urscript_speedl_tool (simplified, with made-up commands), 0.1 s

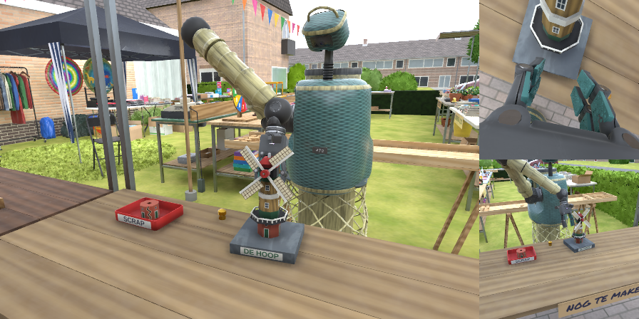R 84 301 876, -15 90 -41, -95 -1 33, 55. Camera 437, -1 25 97, 100 2 0

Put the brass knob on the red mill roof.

speedl(in_tool([-0.038, 0.144, 0.003, 0.25, -0.49, -0.78]), a=5)
rq_move(130)
